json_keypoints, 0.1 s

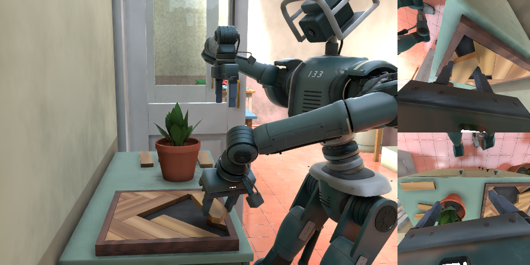R 326 -134 280, 0 0 -100, 0 100 0, 110. L 488 247 81, 5 -53 -84, 100 8 1, 48. Base. Camera 774 1038 433, -29 -94 -20, -96 29 0
{"right": {"points": [325.9, -134.5, 400.3, 325.8, -199.3, 280.2, 325.9, -69.3, 280.5]}, "left": {"points": [482.4, 311.4, 182.0, 522.3, 250.1, 81.0, 454.4, 244.8, 80.4]}, "base": [0.0, 0.0, 0.000]}

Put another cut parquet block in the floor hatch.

{"right": {"points": [325.8, -134.6, 400.5, 325.8, -199.3, 280.3, 325.9, -69.3, 280.6]}, "left": {"points": [465.7, 306.4, 179.2, 516.5, 255.3, 79.0, 461.9, 235.4, 78.2]}, "base": [0.0, -0.1, 0.000]}
